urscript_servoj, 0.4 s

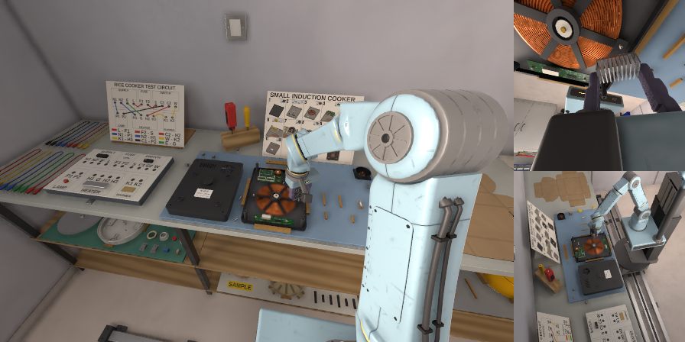R joints -10 23 12 111 -21 55 -21, 485 147 89, -1 0 -100, 52 -85 0, 49. Torso joints 403. Base. Camera 23 198 597, 74 12 -67, 16 -99 0
servoj([-0.1734, 0.3936, 0.2049, 1.9384, -0.3648, 0.9681, -0.3668])
rq_move(82)
set_torso([0.403])
set_base([0.000, 0.000, 0.0000])

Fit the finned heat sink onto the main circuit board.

servoj([-0.3320, 0.6161, 0.1228, 1.5291, -0.4082, 1.1806, -0.0875])
rq_move(117)
